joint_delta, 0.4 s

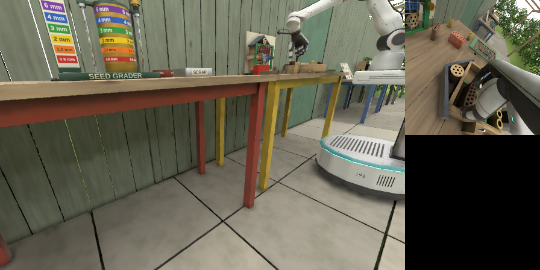R joints -29 27 86 -65 110 95, 586 150 902, 0 0 -100, -9 -100 0, 55, tips 22 13 177, 22 116 178, 9 64 89, -15 61 79, -32 59 72. Torso joints 399. Base. Camera -13 1714 807, 70 -63 -33, -68 -74 -2

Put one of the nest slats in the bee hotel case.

R501498507508489507485t502532496i503468495m500500500r500500500l501500501 B500500500
